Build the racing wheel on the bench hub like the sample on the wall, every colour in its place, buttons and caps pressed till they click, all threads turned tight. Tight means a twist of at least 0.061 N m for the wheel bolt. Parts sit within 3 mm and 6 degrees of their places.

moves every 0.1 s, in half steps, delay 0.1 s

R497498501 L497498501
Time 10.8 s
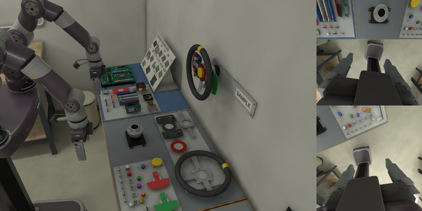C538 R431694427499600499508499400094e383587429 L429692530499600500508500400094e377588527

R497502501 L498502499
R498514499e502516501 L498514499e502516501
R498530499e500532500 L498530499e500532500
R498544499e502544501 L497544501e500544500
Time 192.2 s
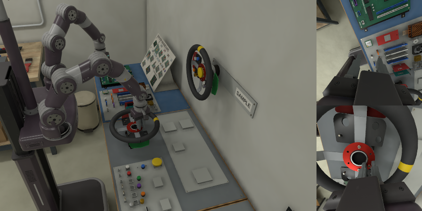C538 R482751521501600500571499570015e441641502 L416728634500600500597500474046e386619596

R497498497501378498500
R499498497499376497500
R498498499499384497500
R498500499498426499500
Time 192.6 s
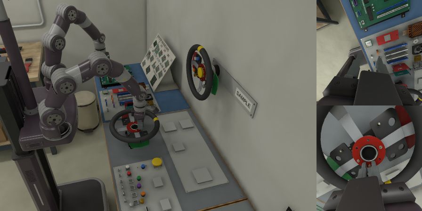C538 R482751521501600500501500600015e441641501 L416728634500600500597500474046e386619596

R499500497500472500500
R499498497
hold
R497498497500508500485
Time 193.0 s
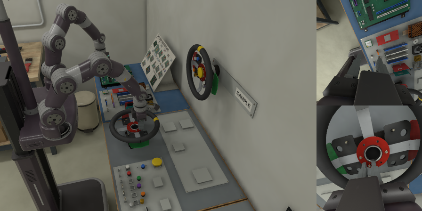C538 R482751521501600500479500598015e441641502 L416728634500600500597500474046e386619596

R499500497500550500500
R499500497502594501500
R499500497502618501500
R499498497501624503500
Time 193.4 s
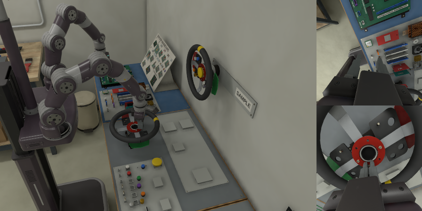C538 R482751521501600501534499594007e441641501 L416728634500600500597500474046e386619596

R499498497501624503500
R499498497501624503500
R499498497501624503500
R499498497501624503500
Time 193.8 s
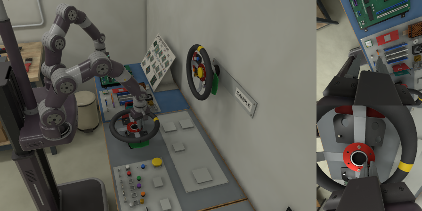C538 R482751521500600501595499531007e441641501 L416728634500600500597500474046e386619596

R499498497500624500500
R499498497500624500500
R499498497502624501500
R499498497503624503500
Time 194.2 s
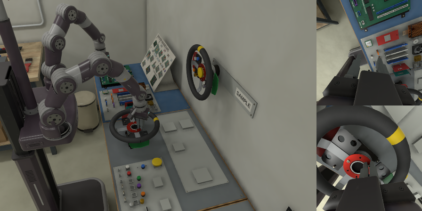C538 R482751521501600500584499445007e441641502 L416728634500600500597500474046e386619596

R499498497501624503500
R499498497502624501500
R499498497502624501500
R499498497502624501500
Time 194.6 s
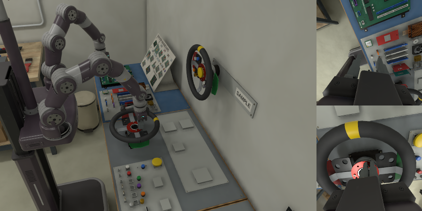C538 R482751521501600500510500400007e441641502 L416728634500600500597500474046e386619596

R499498497501624503500
R499498497502624501500
R499498497502624501500
R499498497502624501500
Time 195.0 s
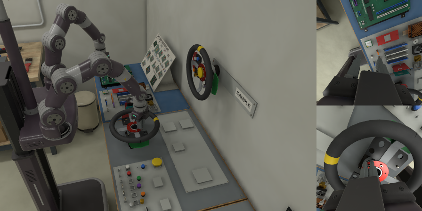C538 R482751521501600500436501423007e441641502 L416728634500600500597500474046e386619596

R499498497501624503500
R499498497501624503500
R499498497500624500500
R499498497500624500500
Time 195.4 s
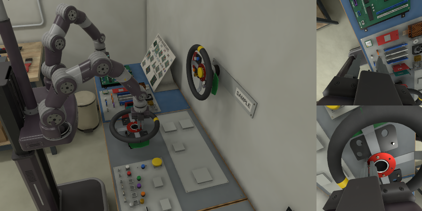C538 R482751521500600500401500513007e441641502 L416728634500600500597500474046e386619596

R499498497502624501500
R499498497502616501500
R499498497502574501500
R499498497500528500500
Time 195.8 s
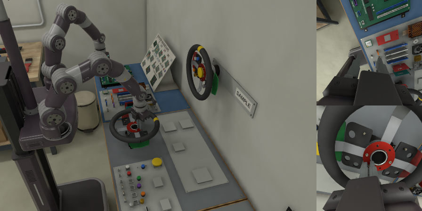C538 R482751521501600501437500578007e441641502 L416728634500600500597500474046e386619596

hold
hold
R499498497500450500510
R499498497498400499508
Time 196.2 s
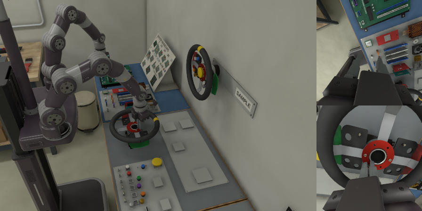C538 R482751521501600500436500577007e441641502 L416728634500600500597500474046e386619596

R499498497499378497500
R499498497499376497500
R499498497498376499500
R499498497498376499500
